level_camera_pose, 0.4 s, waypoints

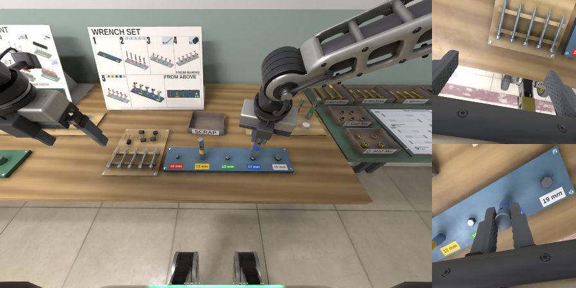R 118 318 288, 7 97 25, 96 0 -29, 18. L -314 260 231, 0 99 17, 100 0 -1, 110. Base. Head 0 50. Camera 429, 0 77 64, 100 0 0
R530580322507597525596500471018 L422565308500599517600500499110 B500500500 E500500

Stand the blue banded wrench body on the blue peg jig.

R530581322507597525596500471000 L421565308
